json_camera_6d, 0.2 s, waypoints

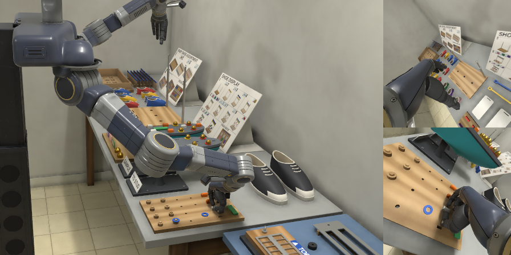R 79 271 1508, -8 92 39, -34 -39 86, 8, tips 18 30 106, 18 63 108, 6 44 74, -10 40 66, -22 39 59. L -133 -399 2075, -6 94 33, -1 33 -94, 96, tips 15 12 123, 21 -106 124, 4 -106 125, -13 -107 122, -28 -104 102. Base. Camera 753, 6 -94 -33
{"right": {"position": [0.079, 0.271, 1.508], "rotation": [-0.938, 0.063, -0.342, -0.339, -0.388, 0.857], "gripper": 0.008, "thumb": [0.018, 0.030, 0.106], "index": [0.018, 0.063, 0.108], "middle": [0.006, 0.044, 0.074], "ring": [-0.010, 0.040, 0.066], "little": [-0.022, 0.039, 0.059]}, "left": {"position": [-0.133, -0.399, 2.075], "rotation": [0.998, 0.062, 0.006, -0.015, 0.329, -0.944], "gripper": 0.096, "thumb": [0.015, 0.012, 0.123], "index": [0.021, -0.106, 0.124], "middle": [0.004, -0.106, 0.125], "ring": [-0.013, -0.107, 0.122], "little": [-0.028, -0.104, 0.102]}, "base": [0.000, 0.000, 0.000]}

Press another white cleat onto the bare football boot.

{"right": {"position": [0.078, 0.273, 1.509], "rotation": [-0.938, 0.064, -0.342, -0.339, -0.388, 0.857], "gripper": 0.009, "thumb": [0.018, 0.030, 0.106], "index": [0.018, 0.063, 0.108], "middle": [0.006, 0.044, 0.074], "ring": [-0.010, 0.041, 0.066], "little": [-0.021, 0.039, 0.059]}, "left": {"position": [-0.133, -0.399, 2.075], "rotation": [0.998, 0.061, 0.005, -0.016, 0.328, -0.944], "gripper": 0.096, "thumb": [0.015, 0.012, 0.123], "index": [0.021, -0.106, 0.124], "middle": [0.004, -0.106, 0.125], "ring": [-0.013, -0.107, 0.122], "little": [-0.028, -0.104, 0.102]}, "base": [0.000, 0.000, 0.000]}
